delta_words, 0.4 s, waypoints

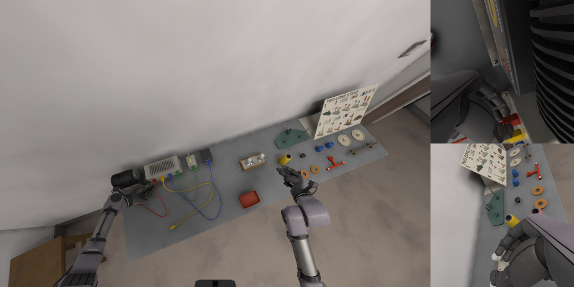R 307 652 171, -53 43 73, 80 53 28, 22, tips 15 28 124, 22 66 125, 5 65 125, -11 40 66, -27 38 59. L -375 890 144, 73 11 67, 9 -99 8, 13, tips 15 -32 124, 22 -60 126, 5 -60 125, -12 -43 56, -28 -40 50. Base. Head 0 65. Camera 938, 0 91 42, 100 0 0

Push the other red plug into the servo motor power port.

R left 1 close 1t500499500i500500500m500500500r500500500l500500499 L left 10 up 31 near 46 tipaway 0 open 10t500504500i501495499m500494500r500503509l500502508 B500500500 E500500
